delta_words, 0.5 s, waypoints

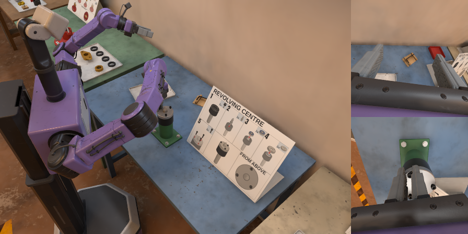R -89 905 959, 0 100 0, 66 0 75, 14. L -138 731 1306, 92 39 5, 20 -35 -91, 94. Base. Camera 1883, -1 71 70, 100 1 0

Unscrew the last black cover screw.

R right 3 near 2 cw 71 L right 0 B500500500
